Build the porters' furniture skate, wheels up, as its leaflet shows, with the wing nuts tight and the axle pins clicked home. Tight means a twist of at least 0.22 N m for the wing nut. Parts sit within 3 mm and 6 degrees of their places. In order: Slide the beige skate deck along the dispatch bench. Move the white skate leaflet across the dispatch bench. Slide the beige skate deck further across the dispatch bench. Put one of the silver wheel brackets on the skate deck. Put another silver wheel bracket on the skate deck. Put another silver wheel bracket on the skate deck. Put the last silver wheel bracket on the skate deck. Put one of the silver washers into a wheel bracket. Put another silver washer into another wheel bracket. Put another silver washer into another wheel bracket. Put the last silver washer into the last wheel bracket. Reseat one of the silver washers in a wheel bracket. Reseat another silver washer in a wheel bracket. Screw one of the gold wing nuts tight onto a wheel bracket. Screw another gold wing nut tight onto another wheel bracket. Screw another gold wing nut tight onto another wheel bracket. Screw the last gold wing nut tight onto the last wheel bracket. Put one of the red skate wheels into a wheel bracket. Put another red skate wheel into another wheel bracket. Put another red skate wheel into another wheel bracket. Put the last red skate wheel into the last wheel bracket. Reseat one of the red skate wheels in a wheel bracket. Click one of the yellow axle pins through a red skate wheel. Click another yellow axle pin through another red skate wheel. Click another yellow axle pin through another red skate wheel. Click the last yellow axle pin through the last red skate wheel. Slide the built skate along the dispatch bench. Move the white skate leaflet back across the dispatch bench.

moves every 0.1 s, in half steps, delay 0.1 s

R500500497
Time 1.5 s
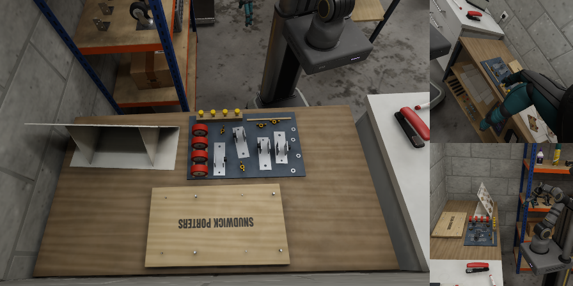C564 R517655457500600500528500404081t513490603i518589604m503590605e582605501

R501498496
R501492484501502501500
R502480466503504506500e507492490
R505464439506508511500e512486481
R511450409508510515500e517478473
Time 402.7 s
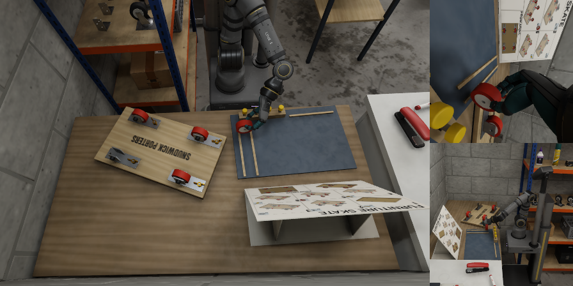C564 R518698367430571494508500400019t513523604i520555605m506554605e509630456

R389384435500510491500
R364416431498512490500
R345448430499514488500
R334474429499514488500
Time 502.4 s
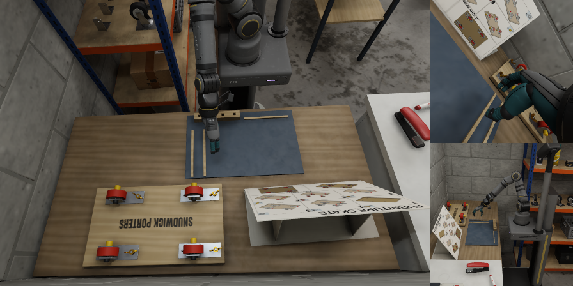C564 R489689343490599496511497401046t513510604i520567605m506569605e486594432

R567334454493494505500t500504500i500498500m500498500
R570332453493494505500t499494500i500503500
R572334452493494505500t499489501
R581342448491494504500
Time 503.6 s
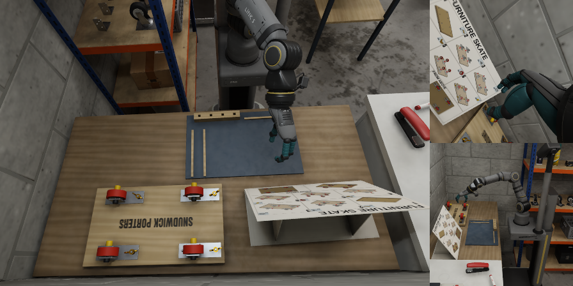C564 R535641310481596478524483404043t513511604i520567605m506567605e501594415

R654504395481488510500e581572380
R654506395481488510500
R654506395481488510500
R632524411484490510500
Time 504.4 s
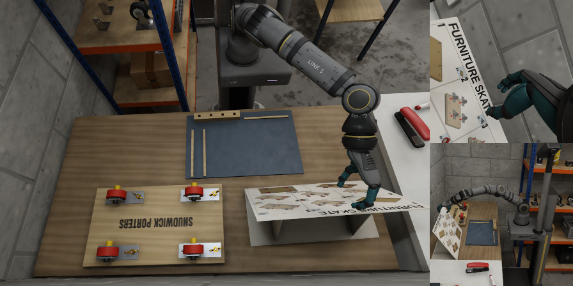C564 R570647286476590464534473410043t513511604i520567605m506567605e524615391

hold
hold
hold
R498502499t500502500
R495512493498500499500t500506500i500495500m500495500
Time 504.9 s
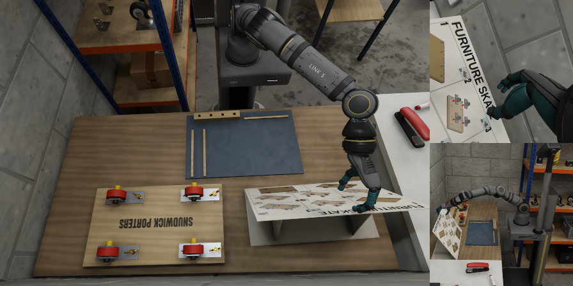C564 R571649285476590463535472410043t513511604i520567605m506567605e525616390

R490524484
R490534477t500505500i500495500m500495500
R487540473496500498500t500504500i500496500m500495500
R487544473t500504500i500496500m500495500
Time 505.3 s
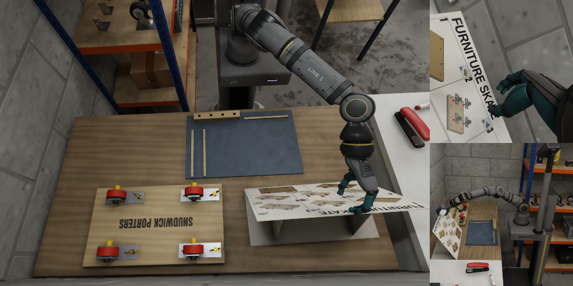C564 R570651284476589462534471411033t513517604i520562605m506562605e525618389

R487540473496498500500t500504500i500496500m500495500
R491530479t500504500i501498500m500495500
Rt500504500i501500500m500495500
Rt500504500i500501500m500501500
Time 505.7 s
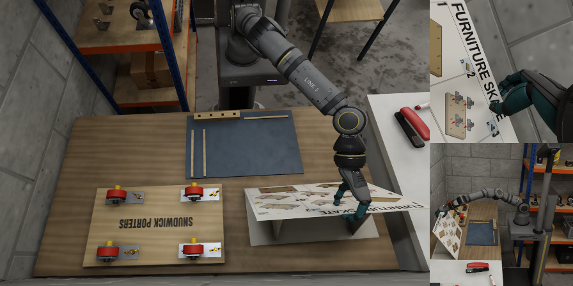C564 R568657280477589460535470411024t513521604i520559605m506557605e526622387

Rt500504500m500502500
Rt500504500
Rt500504500
Rt500504500
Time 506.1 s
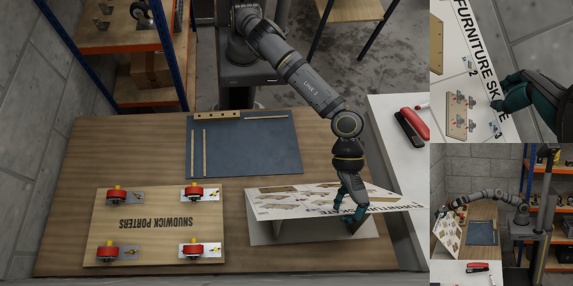C564 R568659279477589460535469412019t513526605i520560605m506557605e526623387

Rt500504500
Rt500502499i500499500m500499500
Rt500506498i500496500m500496499
Ri500497499
Ri500497499
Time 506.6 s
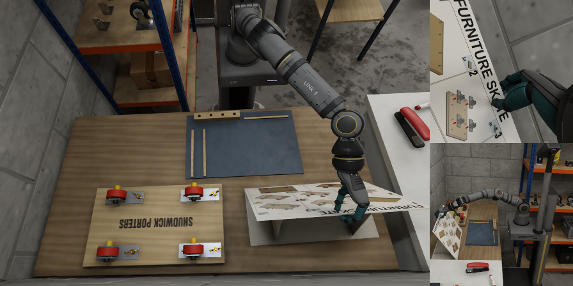C564 R568659279477589460535469412015t513530604i520559605m506555605e526622387

Rt500504499m500498500
Ri500499500
hold
Rt501504499i500498500m500498499
R498498504t501505499
R498492517504504502500t501506498i500497500m499497499
R496484534507510504500t501507498m499496499
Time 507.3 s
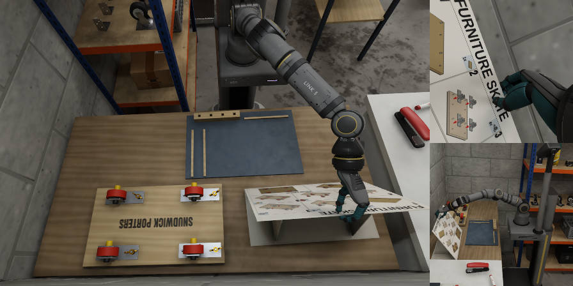C564 R568659279477589460535469411008t513534603i520556605m506553605e526622387

R497478548511514506500t501507497i499495499m500495498
R495476556512516506500t500507498i499494499m500494498e493466517
R496478559515516506500t500507497i499494498m500494497
R496478559515516506500t501507497m499493497
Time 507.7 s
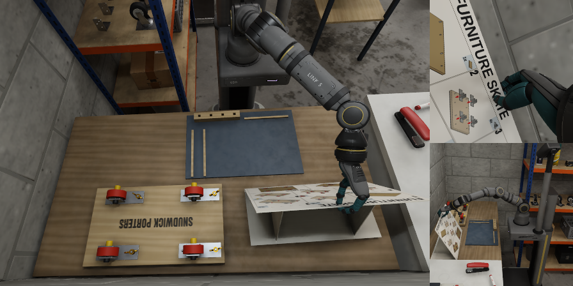C564 R568656286472590466530475408003t513537602i519553605m505551605e525617390

R495480561517516507500t501507497
R495482561515516506500
R495484561515516506500t501506498
R495484561515518506500
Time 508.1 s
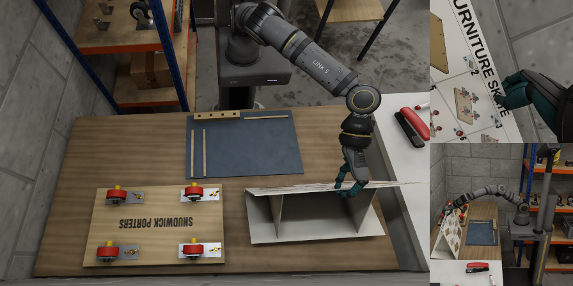C564 R567653295467591476523483404000t513539602i519551604m505551604e525612393

R496474555513516505500
R496460546512512504500
R497444532510508503500i500498500
R496430521
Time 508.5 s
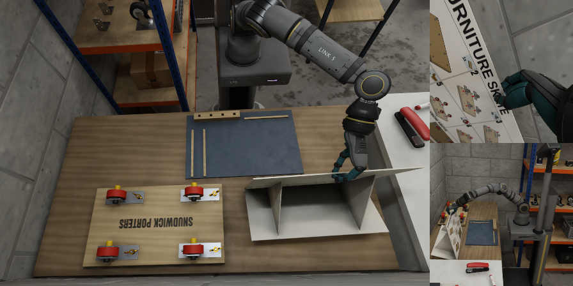C564 R567649303463592485516490402000t513538602i519551604m505550604e526609396

R497422514504504500500
R496420512i500497499
R494418512503502499500
R484424517504502500500i499496499
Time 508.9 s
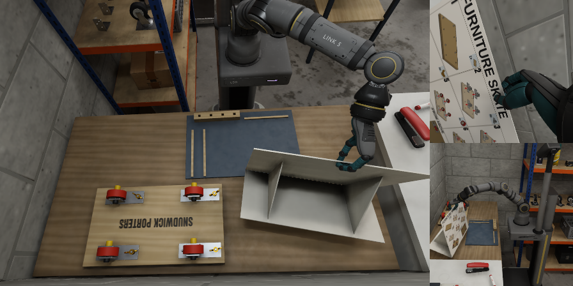C564 R567640306463592488514492401000t514538602i520552604m505549604e528608396

R464442526508504502500
R443464540512506502500t499507498
R425482549514508503500e441458530
R417490556515508501500t499507497e433454537
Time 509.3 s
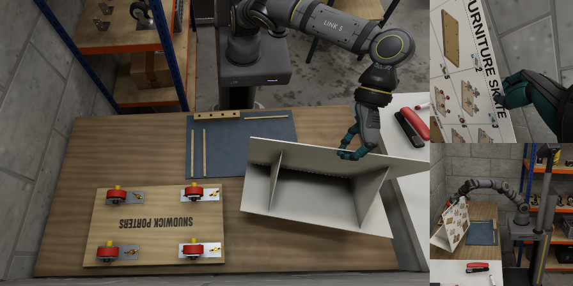C564 R563630309462592491512496401000t514538602i519551604m505549604e527606398

R414496557515508501500t499508497i500496499m500495499
R412496556515508501500
R410498555512508502500m500494498
R409498554512508502500t499509496i500495498
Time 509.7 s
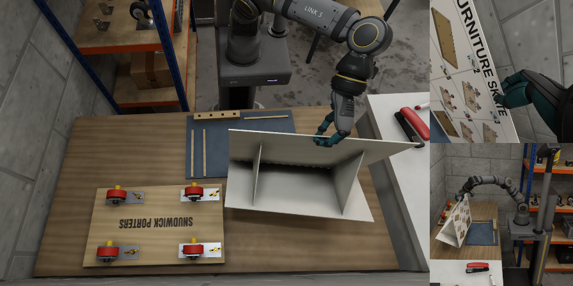C564 R549630318461592501508504400000t513538603i519551604m505549605e515597407

R410498552m500494497
R408498551506504501500
R407498548504504500500
R405498547504504500500
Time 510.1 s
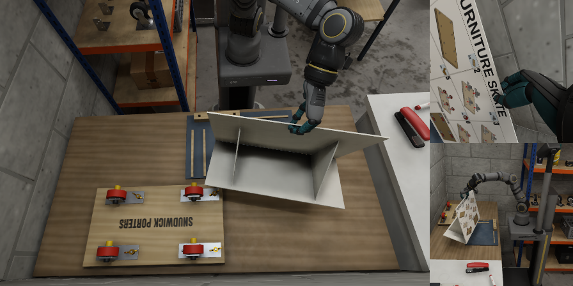C564 R535629326461592506505508400000t513538603i520550604m505548604e510591419

R406498546504504500500
R405498543
R404498540
R402498537502504501500
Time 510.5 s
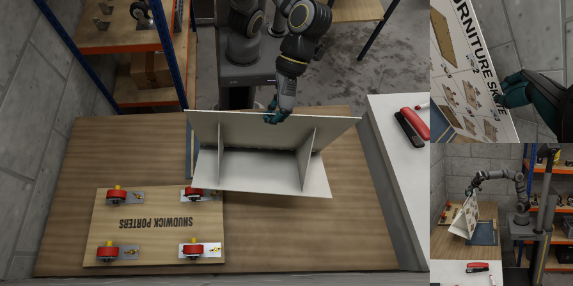C564 R521629333461592508504510401000t513538603i520550604m505548604e513586432

R401498534
R406498532
R429498524
hold
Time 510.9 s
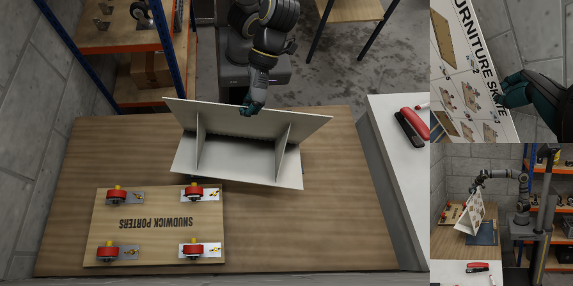C564 R509630338461592509502511401000t513538603i520550604m505548604e519585438

hold
R492498503
hold
hold
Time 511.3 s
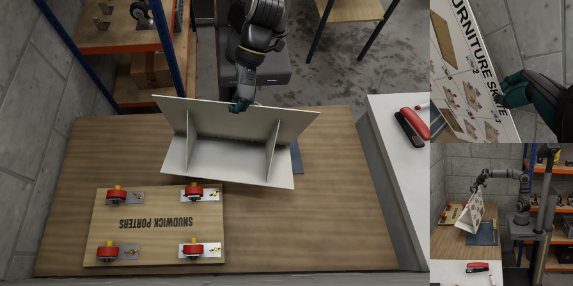C564 R504629340461592509502510401000t513538603i520550604m505548604e521585440

hold
R471498508
R442498517500502500500
R415498523
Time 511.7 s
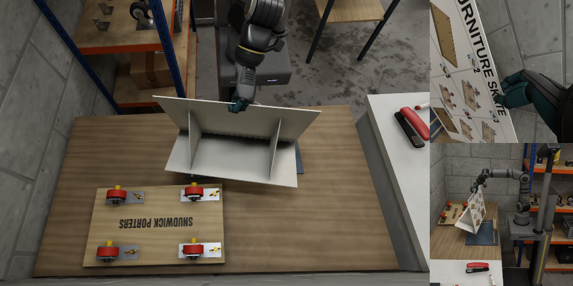C564 R502629341461592509502511401000t513538603i520550604m505548604e522585441

R403498526e511500508
R398498526500502500500e505500503
R398498526
R398498526500502500500
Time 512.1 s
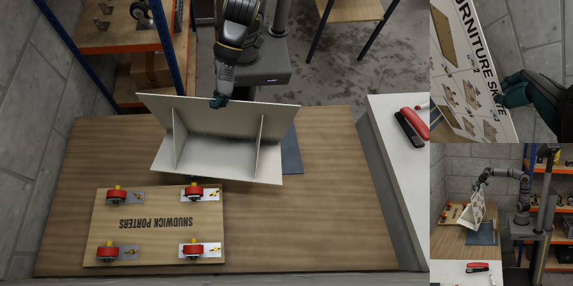C564 R490629344461592509501510401000t513538603i520550604m505548604e523585442

R398498526
R397498525500504500500
R398498523
R399498524
